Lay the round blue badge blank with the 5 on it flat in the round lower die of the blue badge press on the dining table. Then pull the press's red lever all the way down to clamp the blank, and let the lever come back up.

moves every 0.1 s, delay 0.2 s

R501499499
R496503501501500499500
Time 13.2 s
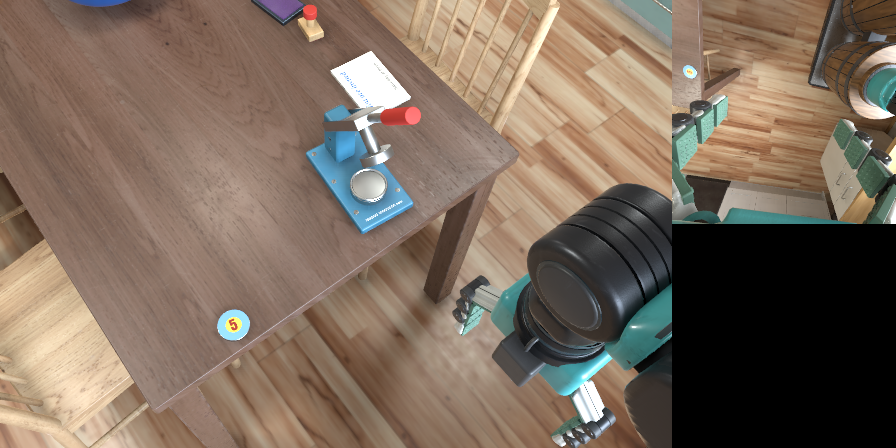C561 R541656290500600500560500420116

R488509503502499498500
R478517506504498497500
R469524509505498496500
R464527511506497495500
R462529511506497495500
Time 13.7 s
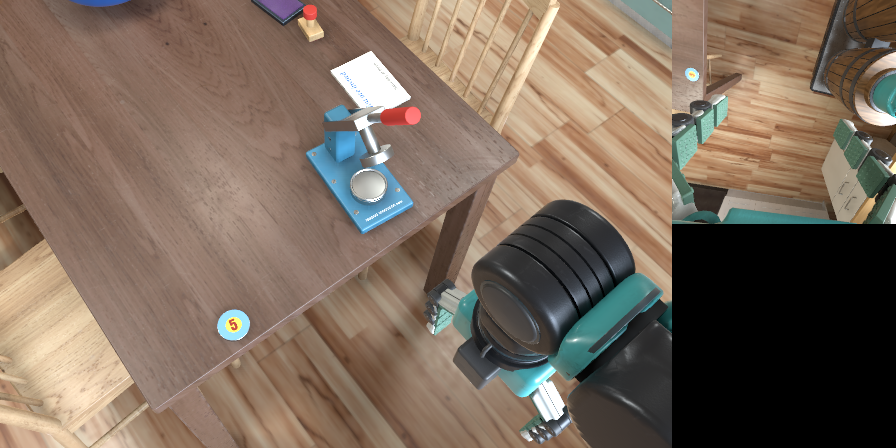C561 R533663292504600504562501421116

R461529511506497495500
R461529511507497495500
R461530511507497495500
R461530511506497495500
R461529512506497495500
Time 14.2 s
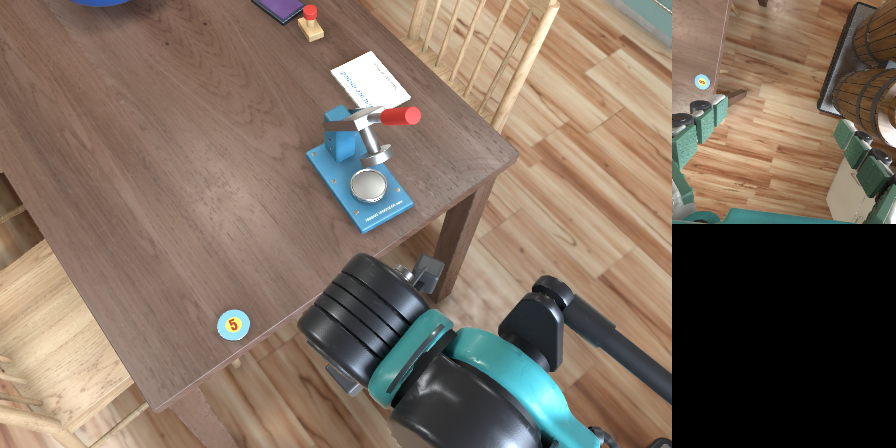C561 R511680300515597517566503425116

R461529512507497495461
R461529512507497495500
R462529511507497495500
R462530512507497495500
R463531513506497495500
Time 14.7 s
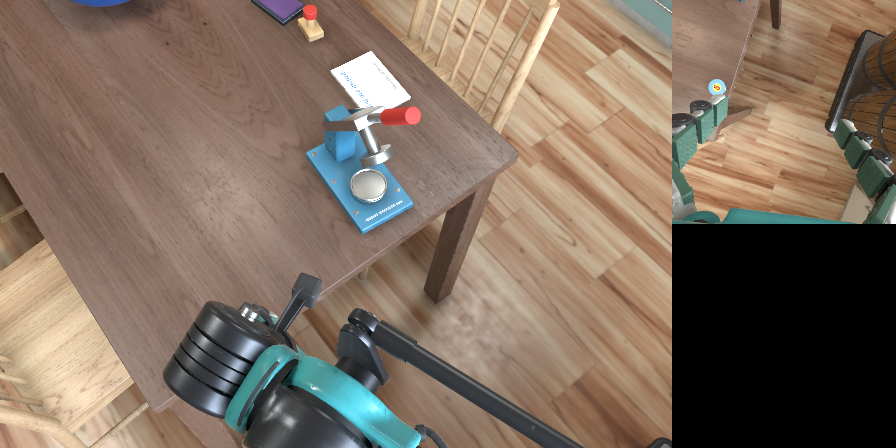C561 R489697307524592529571504429116

R464532513506497495500
R465532514507496494500
R466533515508496494500
R467534516507497495500
R469536517507497494500
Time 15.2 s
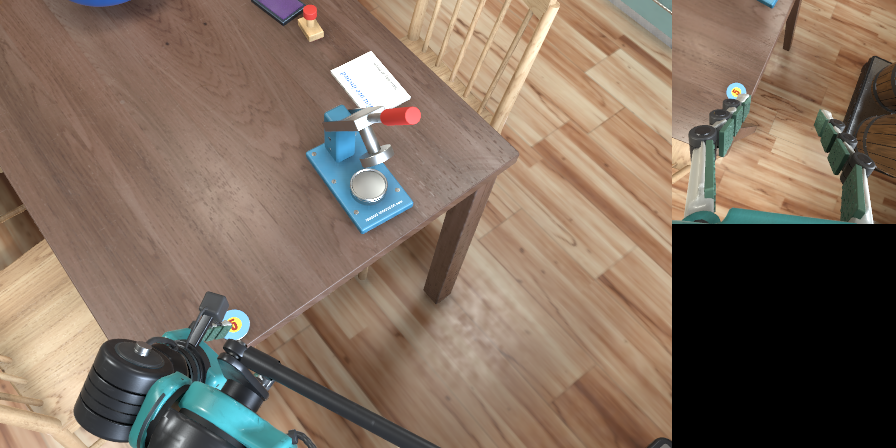C561 R466718316533583544576504435077

R472537518508496494500
R476538519508496494500
R480539521508496494500
R485542523508497494500
R490543524507497494500
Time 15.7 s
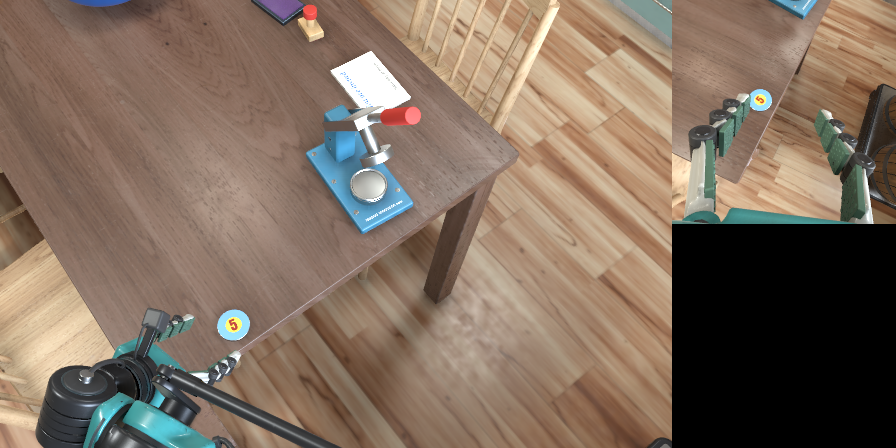C561 R451740327540572557580503441077

R497540524507496494500
R504537524507497494500
R508530519505498496500
R507520513503498497500
R505509507
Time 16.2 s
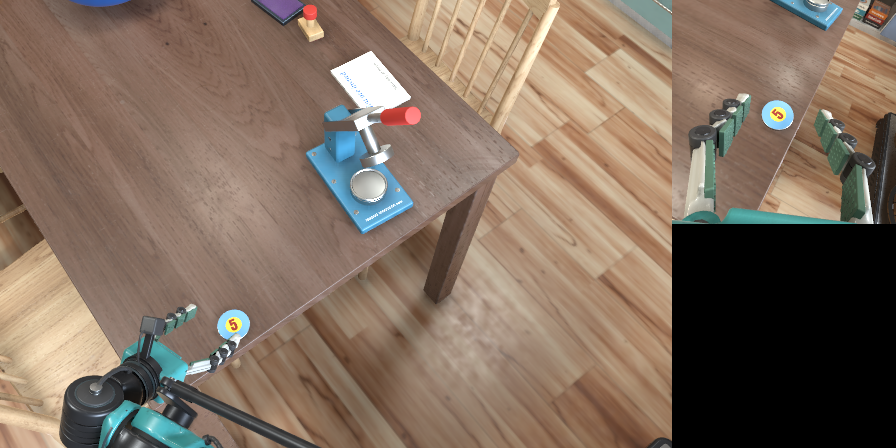C561 R449761340544560567583500445077

R503502503
hold
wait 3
R501497499
R502497499
hold
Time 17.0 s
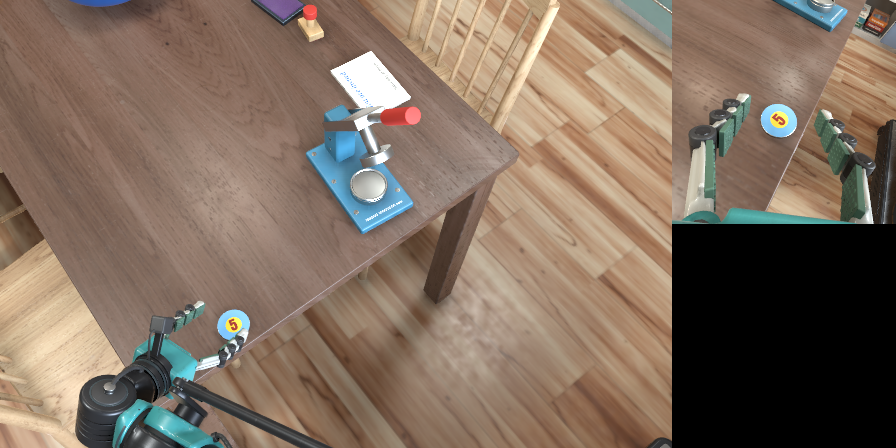C561 R451765342544558569584500446077

R501498500
R501498500501500500500
hold
R502502501
R504509505
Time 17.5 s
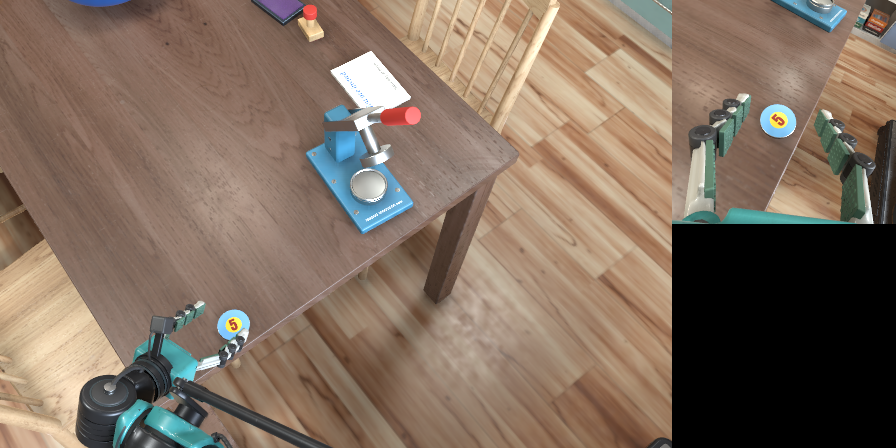C561 R451765342544557569584500446077

R506515508
R506517509
R505516508
R504513505
R502509502
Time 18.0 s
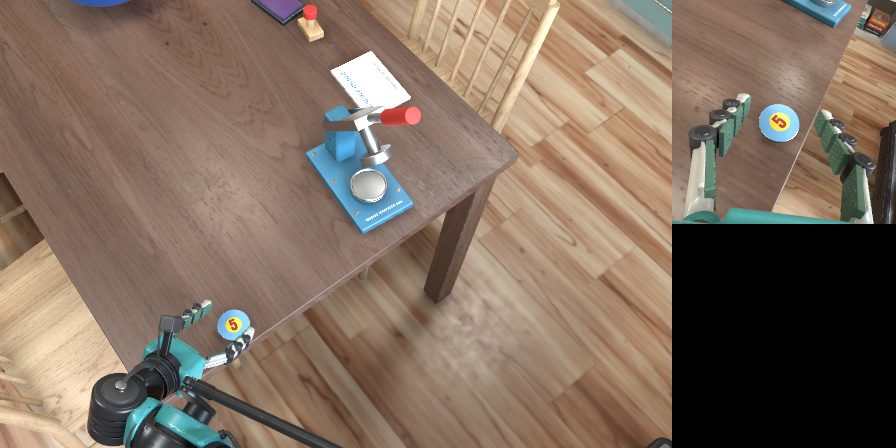C561 R453772345545557569584500446077

R501507500
R501505500
R501502500
hold
hold
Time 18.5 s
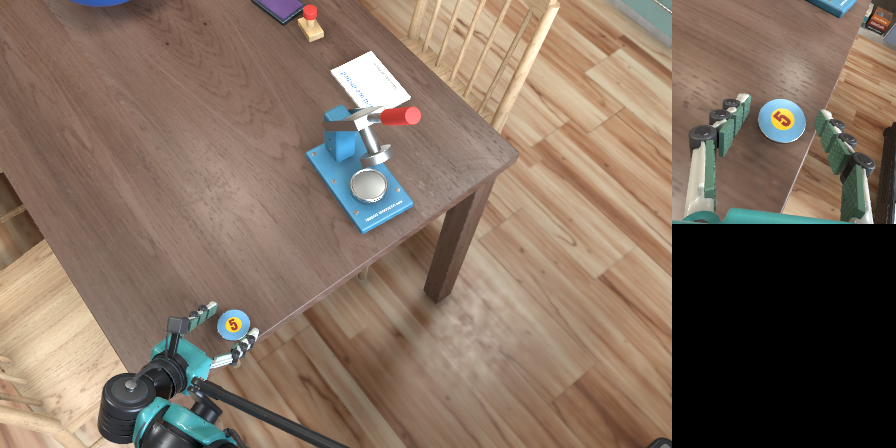C561 R454778347544557569584500446077

hold
R501498499500500500471
hold
hold
hold
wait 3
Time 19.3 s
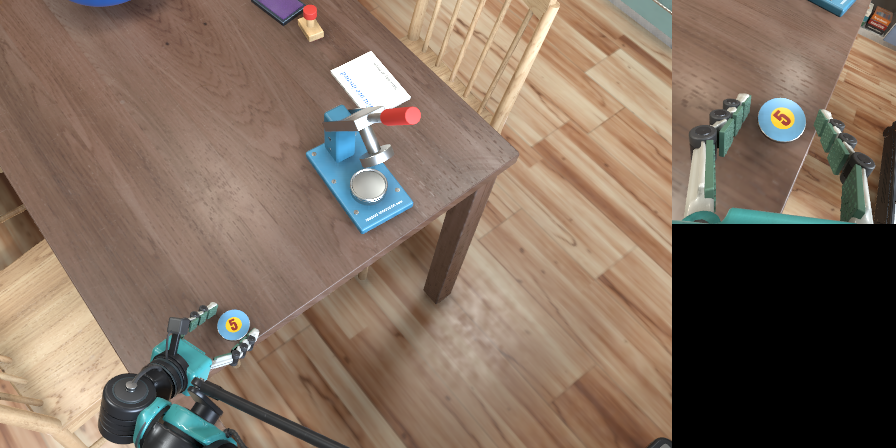C561 R454778347545557569584500446070

hold
R502493501
R504484503
R506476506
R509470510
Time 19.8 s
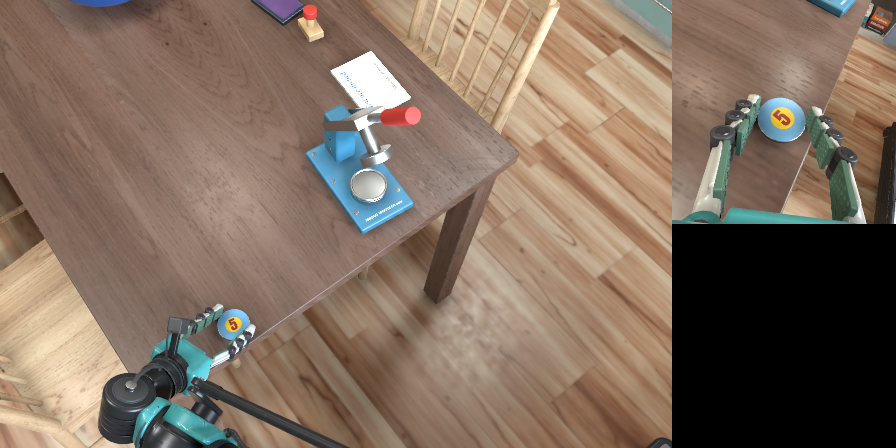C561 R454777347545557569584500446056

R515470516500501500500
R521476522500502500500
R525484528501504500500
R529491533501505500500
R532496536500505500500
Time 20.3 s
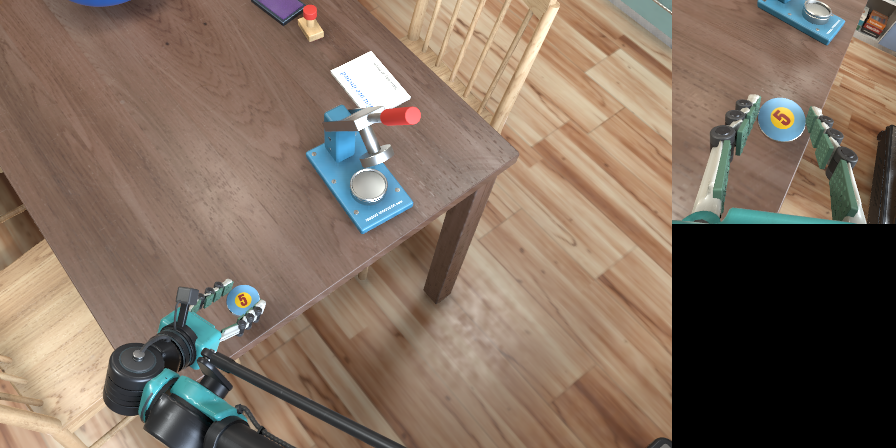C561 R462763356546557568583500444056

R533498537500505500500
R533498537501505500500
R533498536501505500500
R532498536500505500500
R532498536500505500500
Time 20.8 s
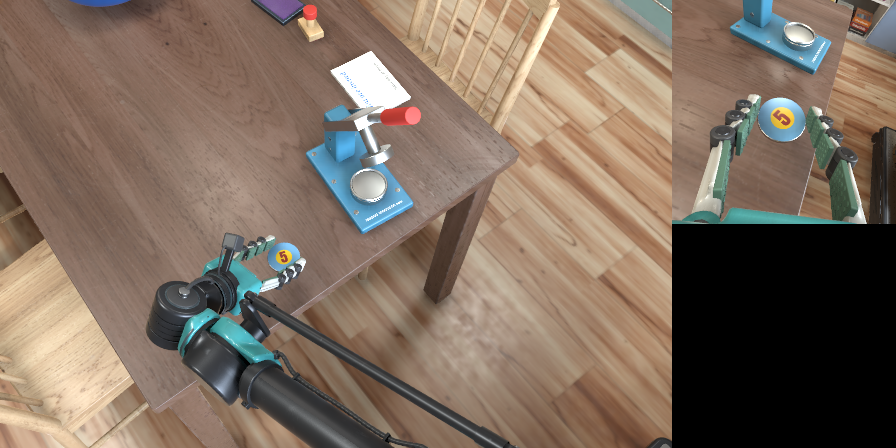C561 R480762376553557563577500436056

R532498535501505500500
R529498533501505500500
R524498526500504500500
R517499518500503500500
R510498510
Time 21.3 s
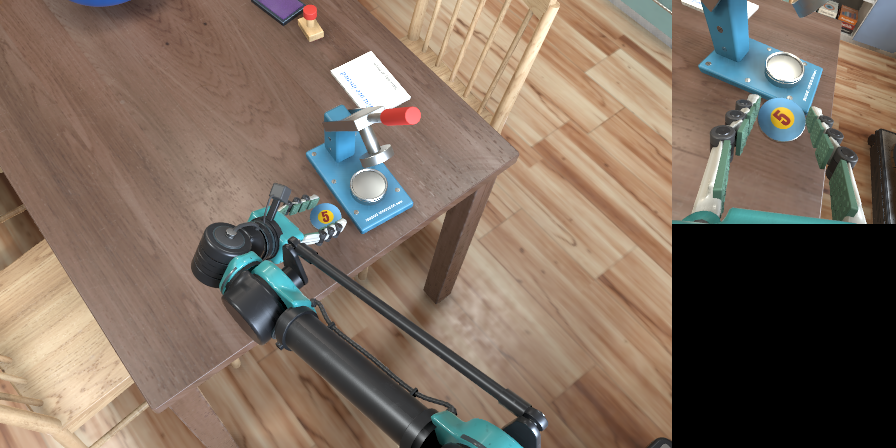C561 R496762394558557558570500429056

R504498504
hold
hold
hold
hold
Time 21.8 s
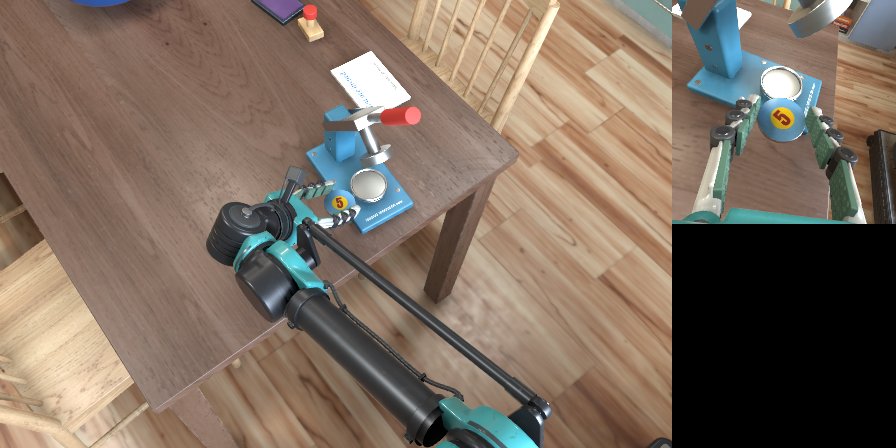C561 R501762399560557556568500427056

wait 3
R506500505
R512501513
R519502520
R521503522
R521503522
R518503520
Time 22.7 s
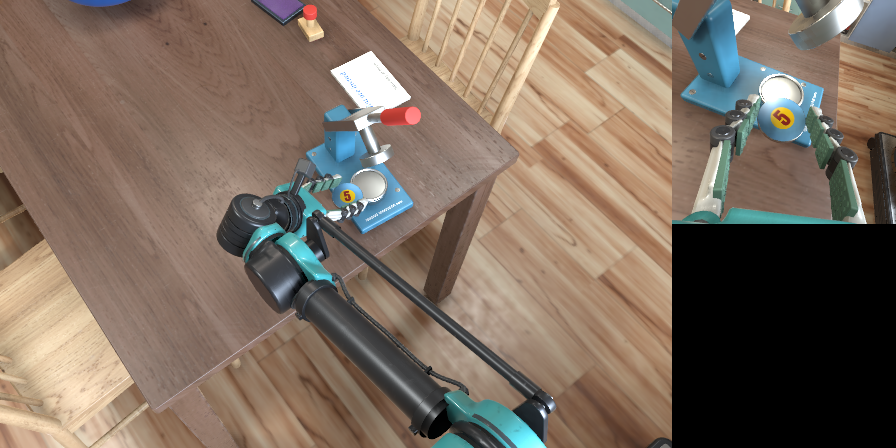C561 R507763406560557556568500427056

R514504514
R509506508
R504507503
R502507501
R501504500
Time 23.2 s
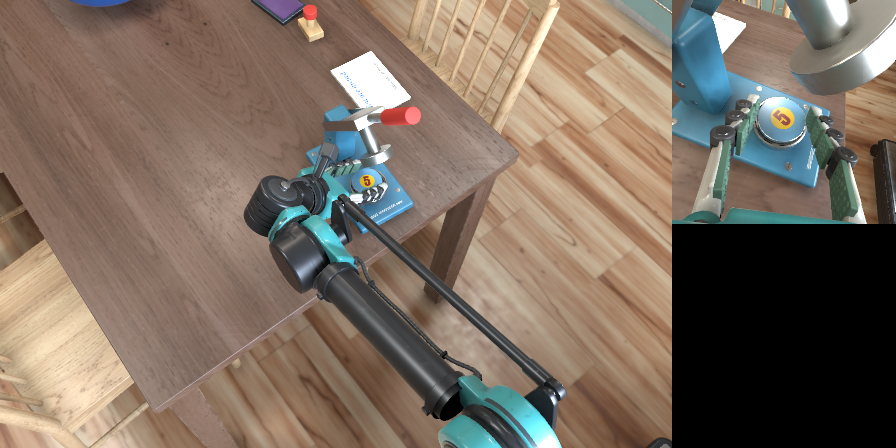C561 R514767414560557556568500427056

hold
hold
R501499499500500500512
hold
hold
hold
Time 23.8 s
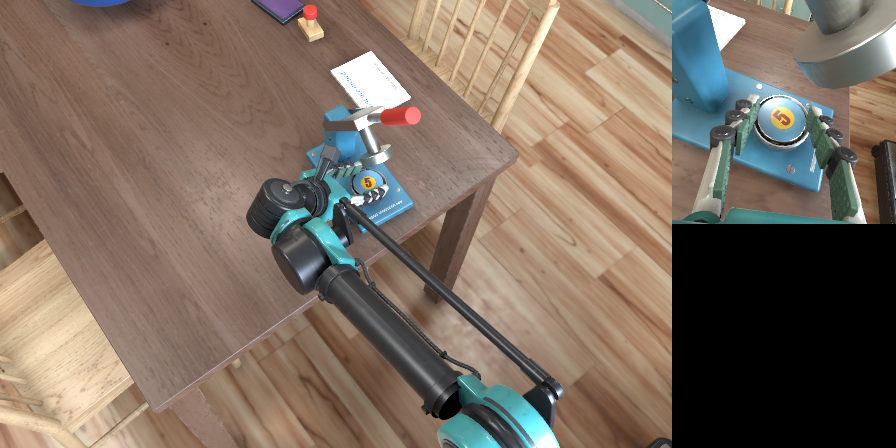C561 R514769414560557556568500427056

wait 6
R501498500
hold
hold
R501498500
hold
R500497499
R496490495501500501500
R491482489502501501500
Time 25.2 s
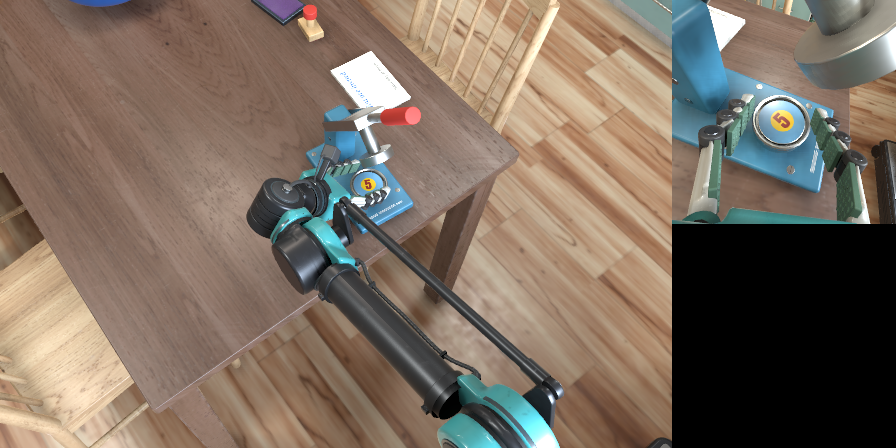C561 R514769414560557556568500427068

R486476484504503502500
R482471481508505503500
R481464480511507504500
R484457481514509505500
R491451486515509506500
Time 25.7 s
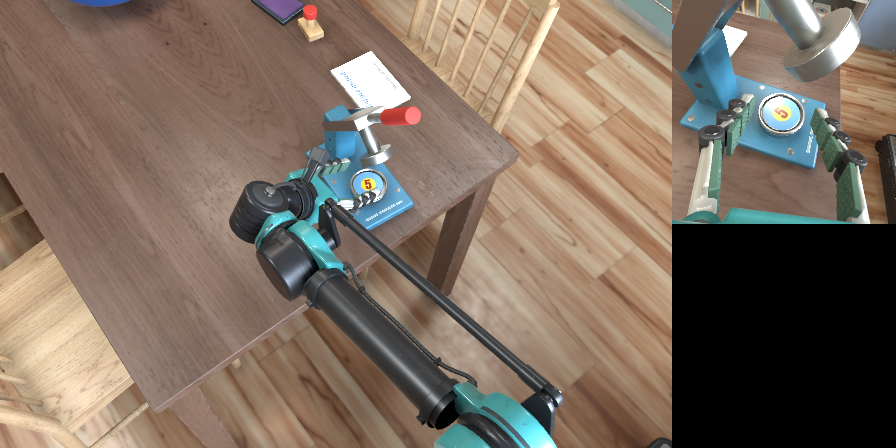C561 R508759408561555557565507424068

R498447490515509506500
R504445494515509506500
R507444496515509505500
R510446497515509505500
R513450497514509505500
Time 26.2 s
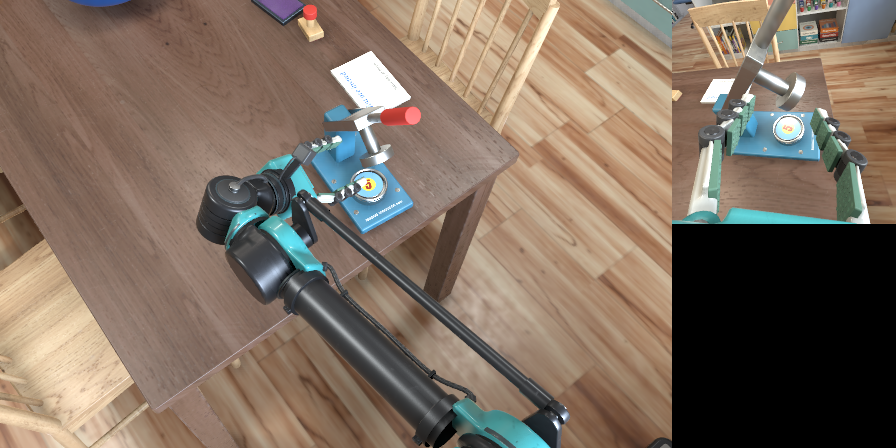C561 R504729401566544561547538421068

R519458498512507504500
R525467499510505503500
R531473500508505502500
R532479499506504502500
R527484499504503501500
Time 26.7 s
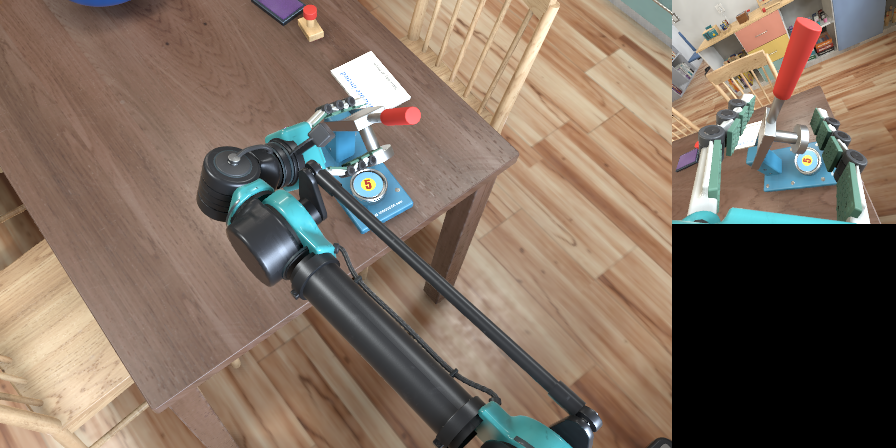C561 R511708399571537560534558426068

R521488499503502501500
R512494500
hold
hold
hold
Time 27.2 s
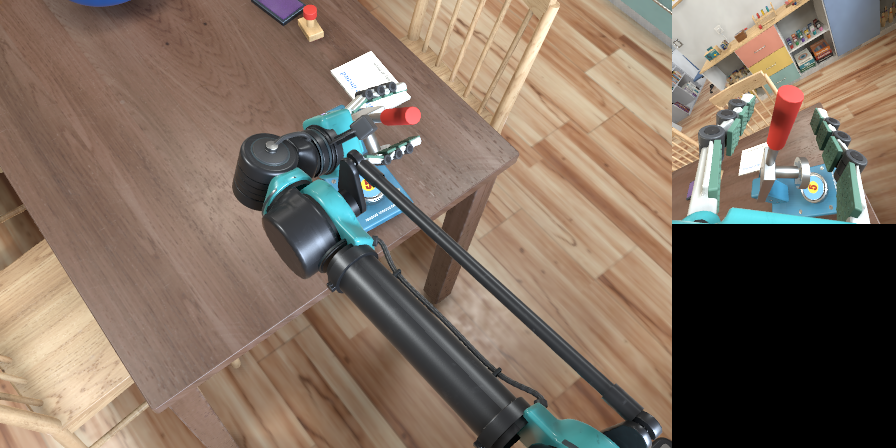C561 R524701399573534560529564428068

R501498499500500500460
R501498499500500500460
R501498499500500500460
hold
R501499500501500500460
R501499500501500500460
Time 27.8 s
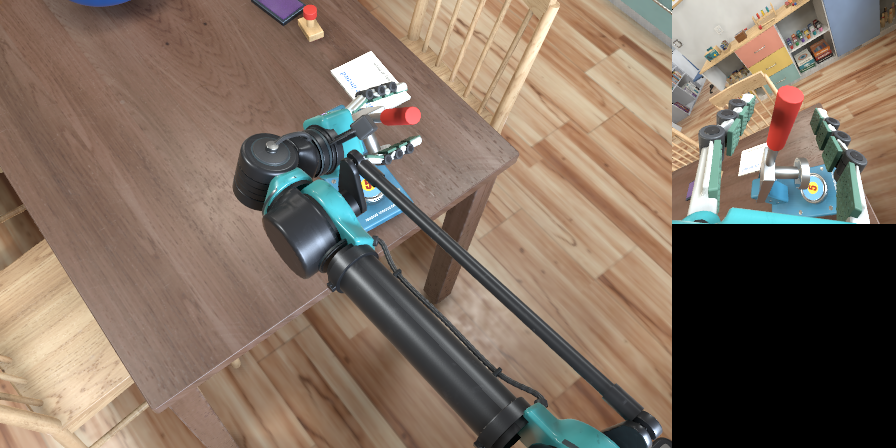C561 R524701399573534560529564428065

R501499499500500500470
hold
hold
hold
R501499499
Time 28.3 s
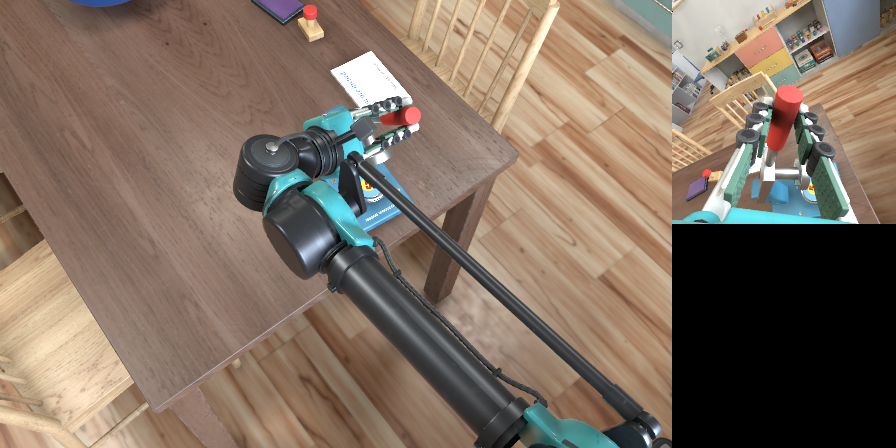C561 R524701399573534560529564429025

R504504494503500502500
R508511488507500505500
R512520482510500507500
R514527478513500509500
R515532478514500510500
R514535479514501510500
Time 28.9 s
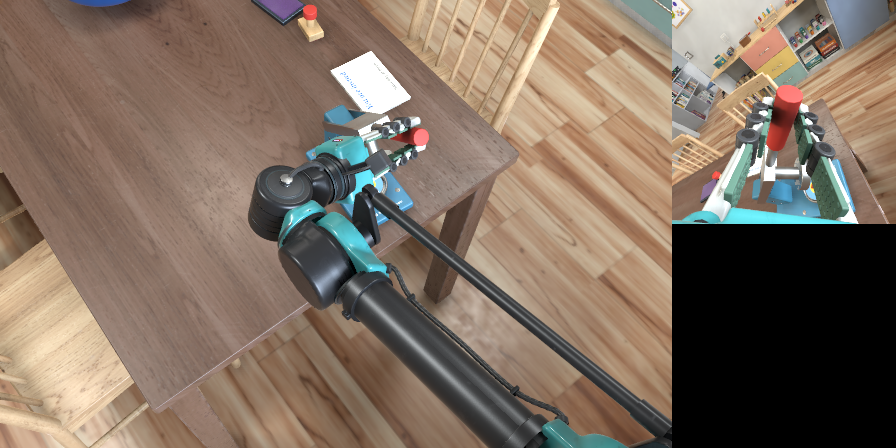C561 R528708393570531564524575438025

R513537482514501510500
R511539484515500510500
R510540487514500510500
R508539489514500510500
R506536492512501510500
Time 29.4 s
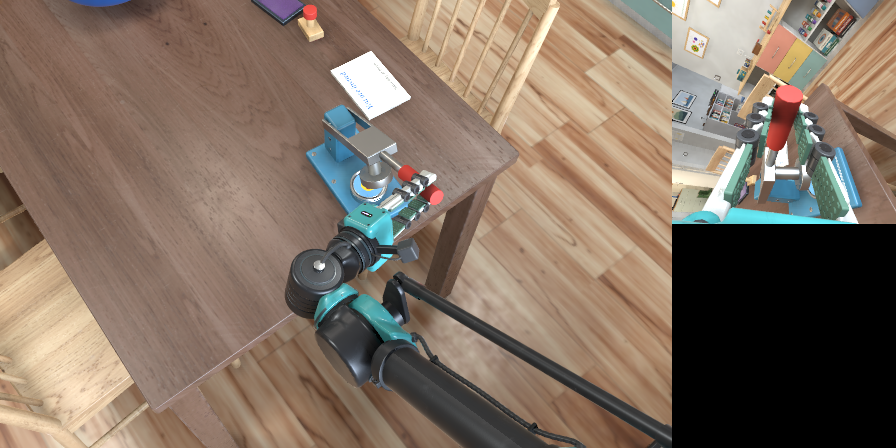C561 R534728382565522573509593464025

R504532495511501508500
R503528497509500507500
R502524498508500506500
R501521499506500506500
R501519500505500505500
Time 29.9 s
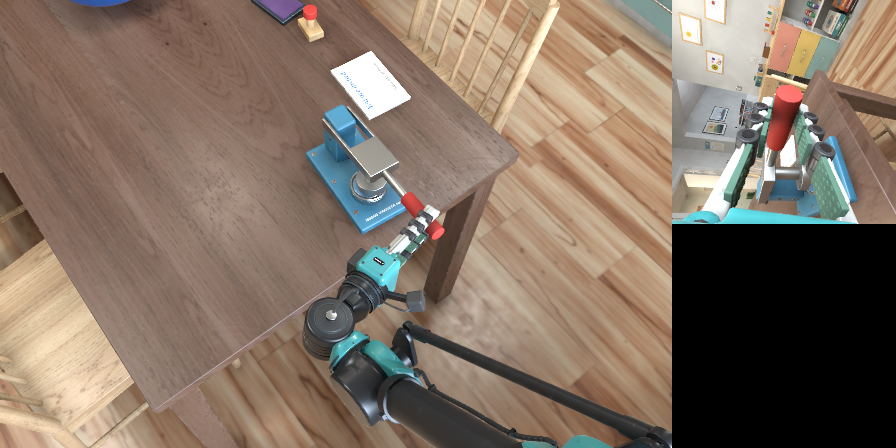C561 R537746378562514577495599486025

R501517500504500504500
R501513501503500503500
R500508501502500502500
hold
hold
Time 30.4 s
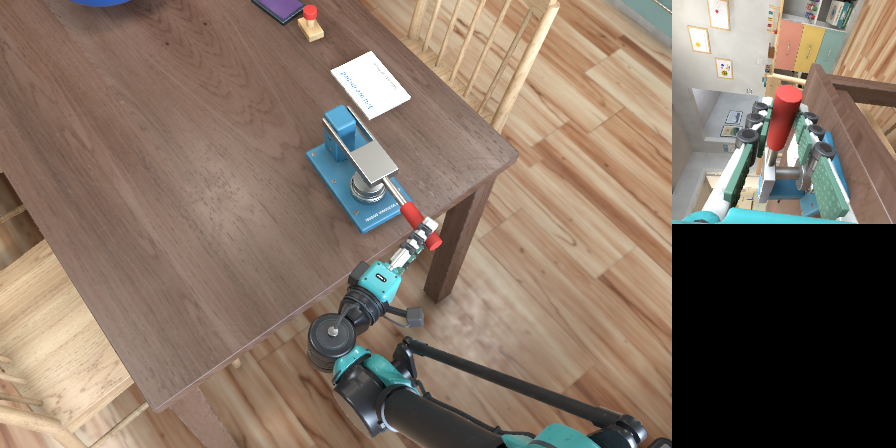C561 R537754378562510578490599496025

R500495501496500500500
R500484501492500498500
R499472503489500495500
R498463505487500492500
R496459507485500491500
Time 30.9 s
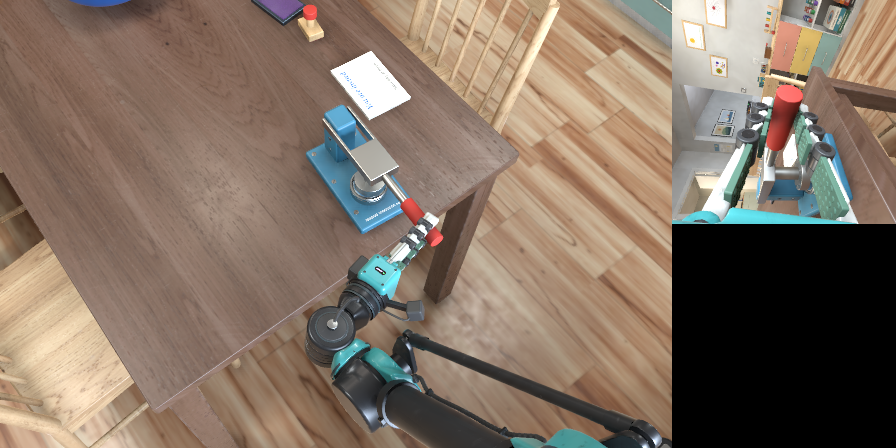C561 R537747378563515576494599485025

R495457510485500491500
R493457512486499490500
R491457515485499490500
R490458518485499490500
R489460519486499490500
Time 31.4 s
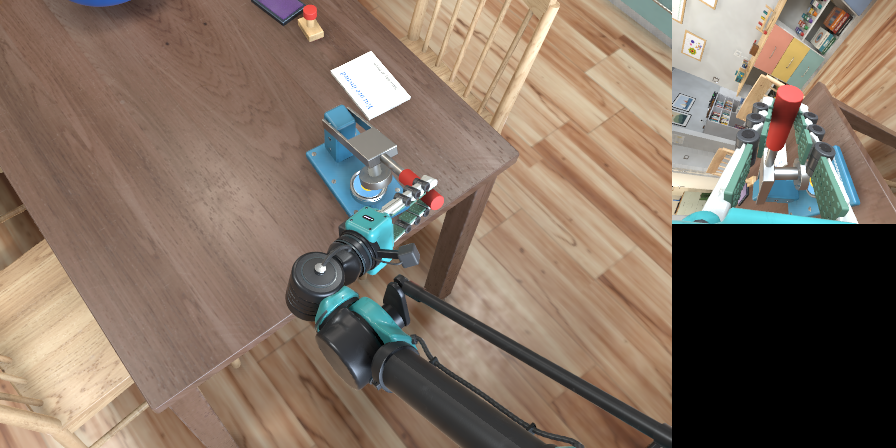C561 R534726383566525570509591459025

R488465520487499490500
R489469519489499491500
R490475517491498493500
R491480515492498494500
R493484513494499495500
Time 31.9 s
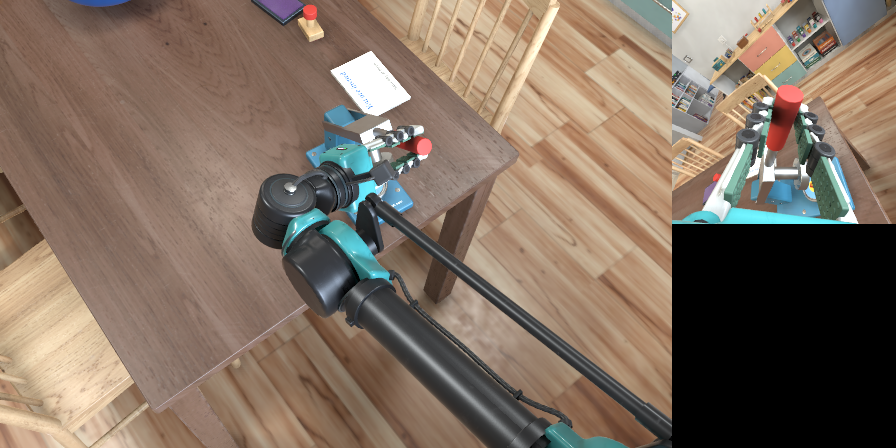C561 R528708393571533562522573436025

R495488510496499496500
R498493505
hold
hold
R501498500500499500540
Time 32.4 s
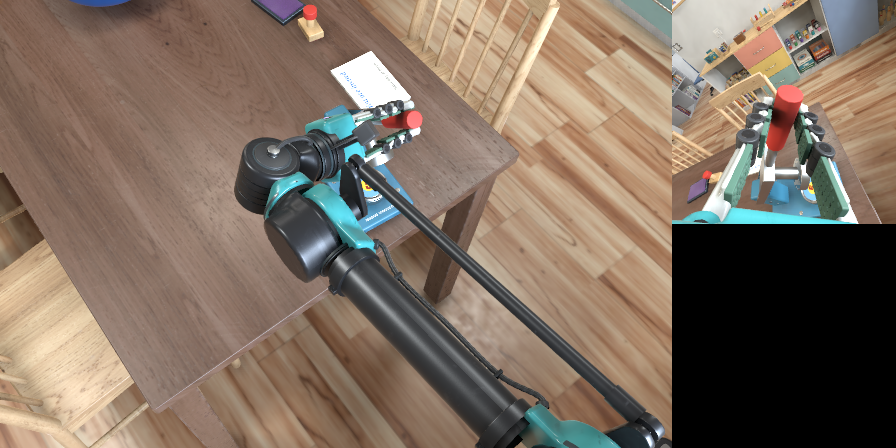C561 R525702398573534559527565429025

R501498500500499500540
R501499500501499500540
R501499500501499500540
R501498500500499500540
R501498499500500500534
R501498499
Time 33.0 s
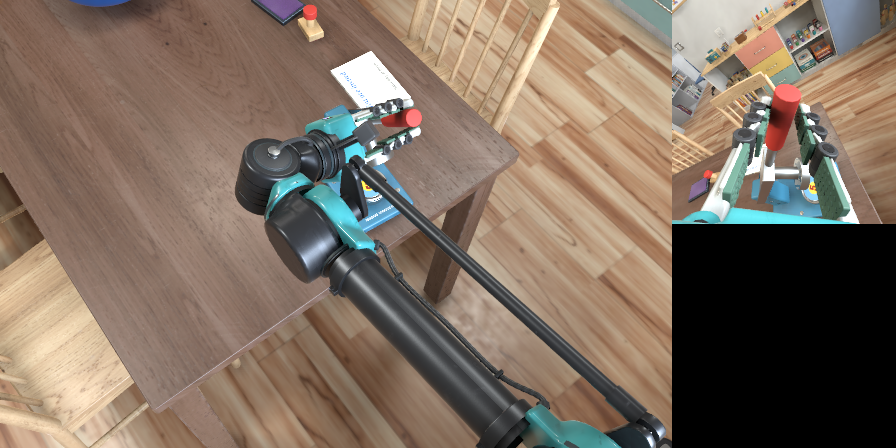C561 R524702398573534560528565430040

hold
R500497499500500500540
R493493495499500499540
R485489490498500499540
R480487482499500500532
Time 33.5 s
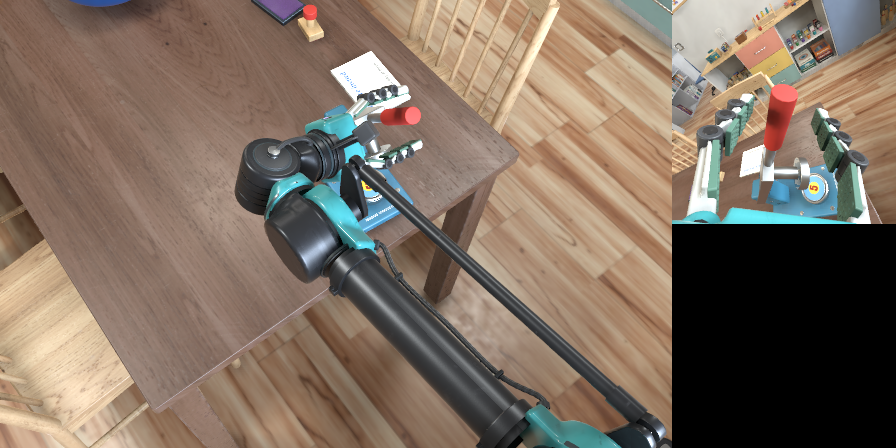C561 R524701398573534560528565430074

R478486475500500500500
R479486468
R484486464
R489487461
R493489462
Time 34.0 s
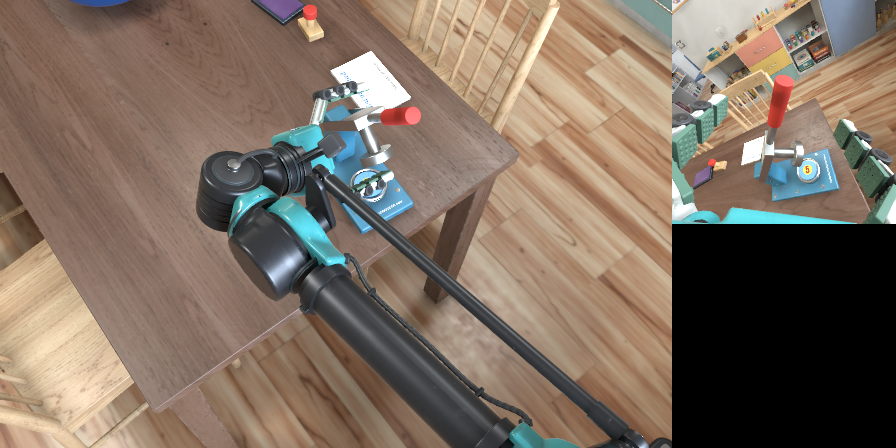C561 R512695385573534559528564429116

R497491471
R498494481
R500497491
hold
hold
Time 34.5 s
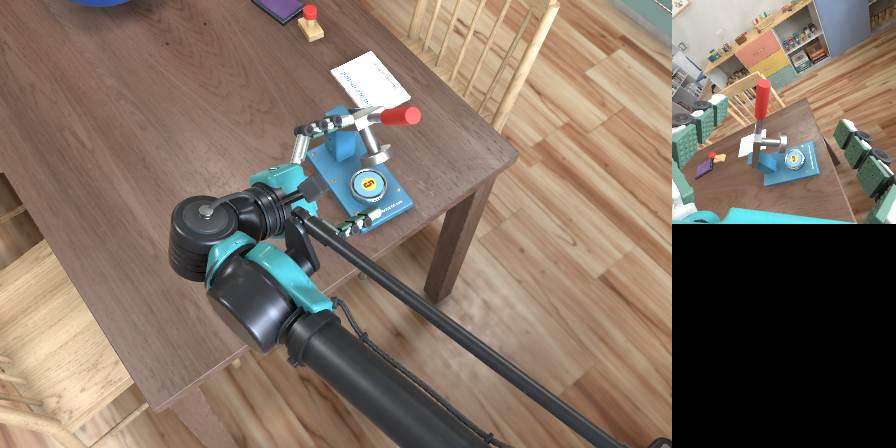C561 R508690370573534560529564429116

hold
hold
hold
hold
hold
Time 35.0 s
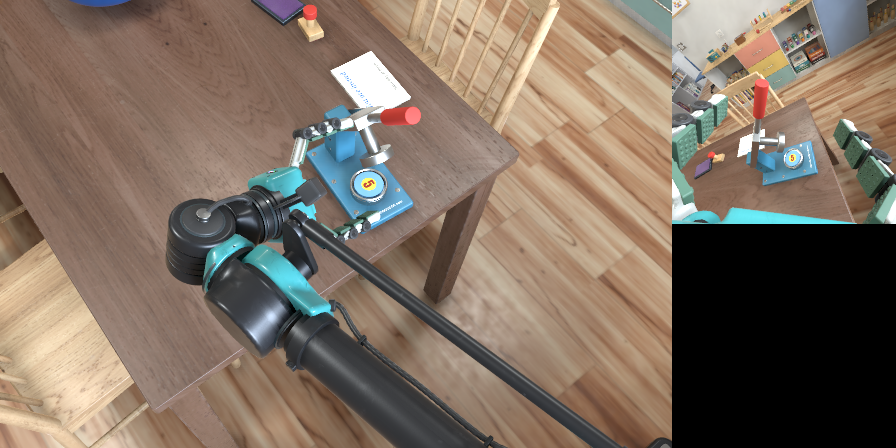C561 R508690370573534559528564429116

hold
hold
hold
